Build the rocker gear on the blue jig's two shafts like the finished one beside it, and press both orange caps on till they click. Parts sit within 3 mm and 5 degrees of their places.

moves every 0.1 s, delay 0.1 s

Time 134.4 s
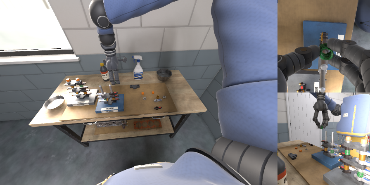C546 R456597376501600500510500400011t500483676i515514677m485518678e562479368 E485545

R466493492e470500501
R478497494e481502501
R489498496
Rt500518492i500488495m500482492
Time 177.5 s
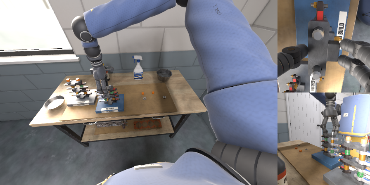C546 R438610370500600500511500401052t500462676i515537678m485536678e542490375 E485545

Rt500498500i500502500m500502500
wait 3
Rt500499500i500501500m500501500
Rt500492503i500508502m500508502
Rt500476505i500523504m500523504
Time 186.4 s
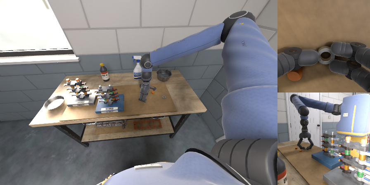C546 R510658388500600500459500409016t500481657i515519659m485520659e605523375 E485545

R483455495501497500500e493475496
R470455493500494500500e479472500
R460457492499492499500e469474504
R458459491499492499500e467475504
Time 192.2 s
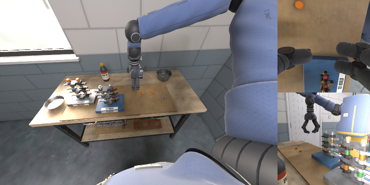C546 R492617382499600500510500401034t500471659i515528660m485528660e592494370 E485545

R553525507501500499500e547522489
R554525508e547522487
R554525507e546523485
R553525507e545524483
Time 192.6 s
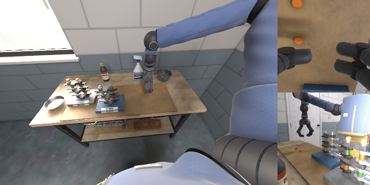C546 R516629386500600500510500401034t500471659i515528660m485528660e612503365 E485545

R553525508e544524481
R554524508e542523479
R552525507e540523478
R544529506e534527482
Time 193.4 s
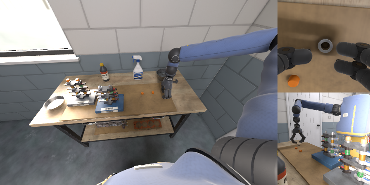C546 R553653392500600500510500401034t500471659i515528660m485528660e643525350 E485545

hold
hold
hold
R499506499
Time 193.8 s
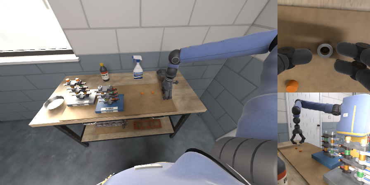C546 R554654393500600500510500401034t500471659i515528660m485528660e644526350 E485545

R498512499
R498514499
R499511500e501514502
R499506499
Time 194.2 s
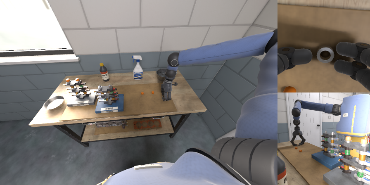C546 R554659393500600500510500401034t500471659i515527660m485528660e643528352 E485545

hold
Rt500509501i500492501m500492501
Rt500503499i500499500m500499500
Rt500508497i500495498m500495498
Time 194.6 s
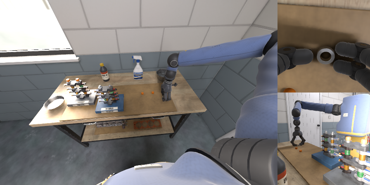C546 R554660393500600500510500401027t500475658i515524660m485524660e644531352 E485545

Rt500511494i500492496m500492496
Rt500512495i500490497m500490497
hold
Rt500509497i500492498m500491498
Ri500491497m500491497
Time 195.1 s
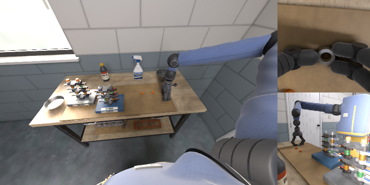C546 R554660393500600500510500401018t500481656i515521658m485521658e644531352 E485545

Rt500510496i500490497m500490497
R499496499
R499488499
R495476498t500511495i500489495m500489495
R489462496
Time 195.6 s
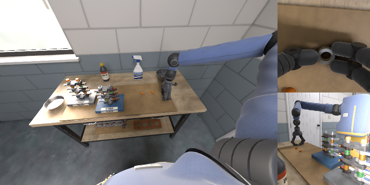C546 R553658393500600500510500401017t500481657i515520659m485521660e644530351 E485545

R475459494e490481505
R459464491e474478517
R448470491e464478524
R445472491e461480524
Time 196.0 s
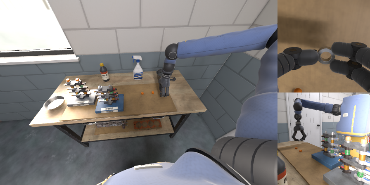C546 R543643391500600501510501401017t500481657i515520659m485521660e638522354 E485545

R446473489e460481522
R447472489e460482520
R447472489e459481518
R447472489e458482516
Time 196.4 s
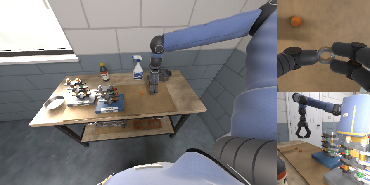C546 R520631387501600501510501401017t500481657i515520659m485521660e620512364 E485545

R446472490e457482515
R446472490e457482513
R446473489e455477509
R446473488e451467502
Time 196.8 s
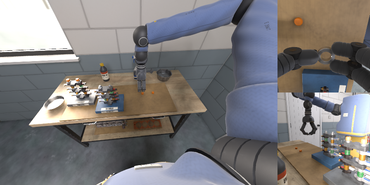C546 R497620382501600501510501401017t500481657i515520659m485521660e599503371 E485545

R447472489e452469500
R446472489e454479502
R446475490e454486503
R444479489e452489502
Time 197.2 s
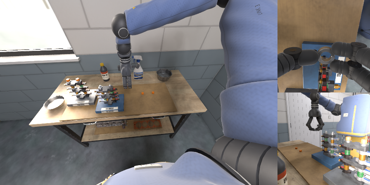C546 R474608378501600501510501401017t500481657i515520659m485521660e577489372 E485545

R446484489e453493502
R449488490e455496501
R459492491e464499501
R471495493e476501501
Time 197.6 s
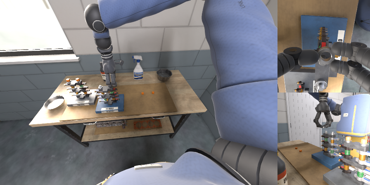C546 R451601374501600500510500401017t500481657i515520659m485521660e555484372 E485545

R484497496e488502501
R494499498
hold
hold
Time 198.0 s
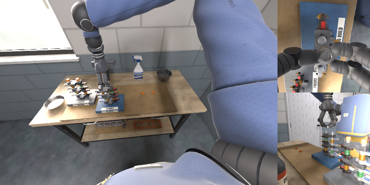C546 R443600372500600500510500401017t500481657i515520659m485521660e548484372 E485545

R503503501
R506507503
R507509503
R506509502
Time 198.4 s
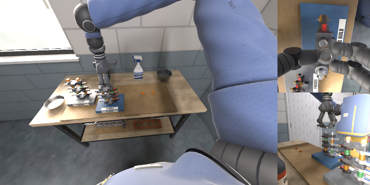C546 R444602374500600500510500401017t500481657i515520659m485521660e549485373 E485545

R503509501
R500508499
R499508499
R499508499
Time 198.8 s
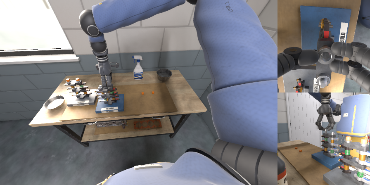C546 R446606374500600500510500401017t500481657i515520659m485521660e550488374 E485545

R499508499
R499508498t500509497i500491496m500491496
Rt500503499i500497499m500497499
Rt500499500i500501500m500501500
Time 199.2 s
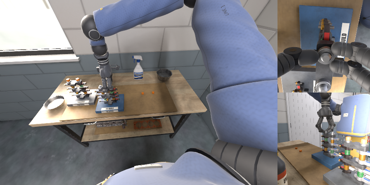C546 R446610374500600500510500401017t500481657i515520660m485521660e550491375 E485545

R500499499t500497500i500502500m500502500
Rt500496500i500504500m500504500
Rt500496500i500504500m500504500
Rt500496500
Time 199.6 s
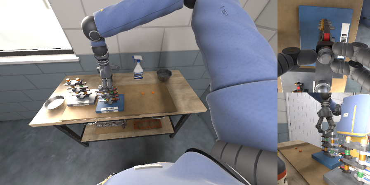C546 R446611374500600500510500401022t500478658i515522660m485523660e550491376 E485545

Rm500501500
hold
hold
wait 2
R499490498e502494497
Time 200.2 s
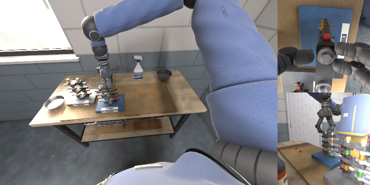C546 R446611374500600500510500401028t500474658i515525660m485525660e550491376 E485545

R501481498e505489495
R510473502e515487494
R522474508t500499501e526489494
R535493515e536500498
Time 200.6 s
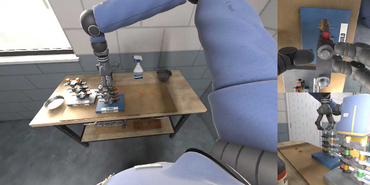C546 R448604375500600501510501401028t500474658i515525660m485525660e553487373 E485545

R543516520e540513503
R544531523e538522507
R541537522e535526508
R540539519e533525506
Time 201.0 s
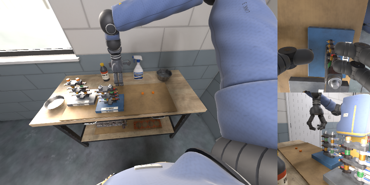C546 R465608384500600500510500401029t500473659i515525660m485525660e569490374 E485545

R540539518e532526505
R540538518e532526504
R540539519e532527503
R540539520e532526501
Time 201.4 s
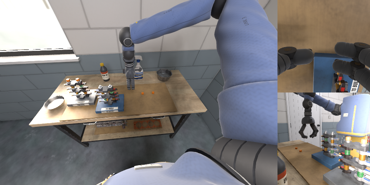C546 R483626393500600500510500401029t500473659i515525660m485525660e583501376 E485545

R539539519e529526500
R534539517e524526501
R527537513e517525502
R518529508e511519502
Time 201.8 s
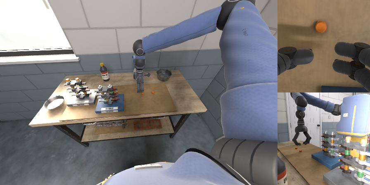C546 R499644401500600500510500401029t500473659i515525660m485525660e595511376 E485545

R510519504
R504508501
hold
hold
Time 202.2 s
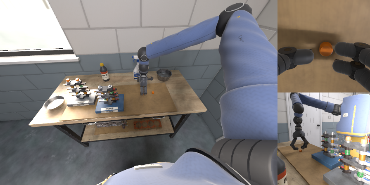C546 R505654404500600500510500401029t500473659i515525660m485525660e598517376 E485545

hold
hold
hold
R499505499
R499511498
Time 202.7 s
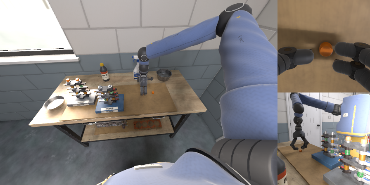C546 R505654404500600500510500401029t500473659i515525660m485525660e598517377 E485545

R499514498
R499512499
R500507499
hold
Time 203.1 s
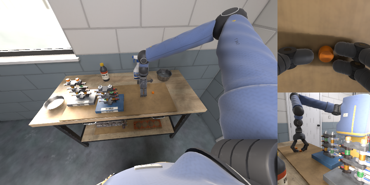C546 R505659404500600500510500401029t500473659i515525660m485525660e597521378 E485545

R500500498t500504500i500496500m500496500
Rt500507500i500493500m500493500
Rt500505498i500497499m500497499
Rt500509496i500493497m500493497
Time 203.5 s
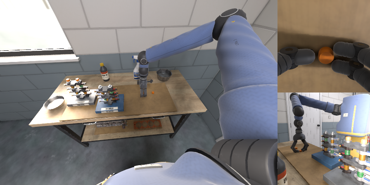C546 R505660404500600500510500401023t500477658i515522659m485522660e597521378 E485545

Rt500512494i500491496m500491496
hold
Rt500509496i500491497m500492497
Rt500509496i500490496m500491496
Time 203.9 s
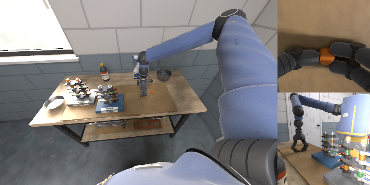C546 R505660404500600500510500401013t500483656i515519658m485518658e597521378 E485545

Rt500510496m500490496
R499498499i500489496
R499491499m500490496
R499482498
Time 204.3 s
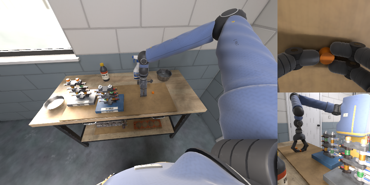C546 R505660404500600500510500401013t500483657i515518659m485518659e597521378 E485545

R496469497e502483495
R490459495e499476494
R477455490e489476497
R467457486e479478500
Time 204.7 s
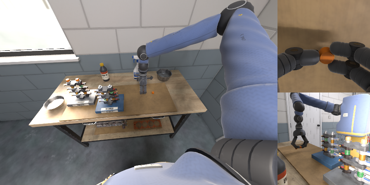C546 R503648403500600501510501401013t500483657i515518660m485518660e597514376 E485545

R461458484e474477501
R461459483e474477500
R461459483e473478499
R461460483t500509496i500490495e472479499
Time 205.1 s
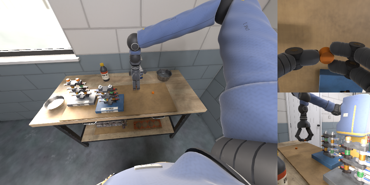C546 R488630397500600501510501401013t500483657i515518660m485518660e587503375 E485545

R461459483e471479498
R460459483e471479497
R458462482e468480496
R456466481e465483497
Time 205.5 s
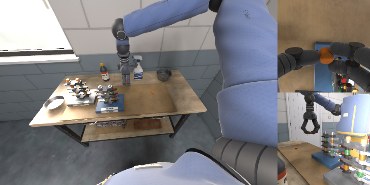C546 R471612390500600501510501401013t500483657i515518660m485518660e574492374 E485545

R453473480e461487498
R450481479e457491499
R448490477e454497500
R447495477e453501500
